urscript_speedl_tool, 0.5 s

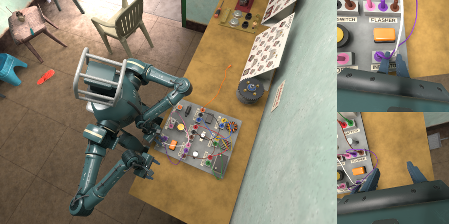R -170 1058 86, 38 91 -18, -41 -1 -91, 70. L -149 1180 264, 45 81 -37, -63 0 -78, 18. Base. Camera 1231, -8 93 36, 100 9 0

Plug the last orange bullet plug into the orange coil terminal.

speedl(in_tool([0.000, 0.000, 0.000, 0.00, 0.00, 0.00]), a=5) # right
rq_move(92) # right
speedl(in_tool([0.030, -0.013, -0.160, -0.19, -0.35, 0.34]), a=5) # left
rq_move(214) # left
set_base([0.000, 0.000, 0.000])
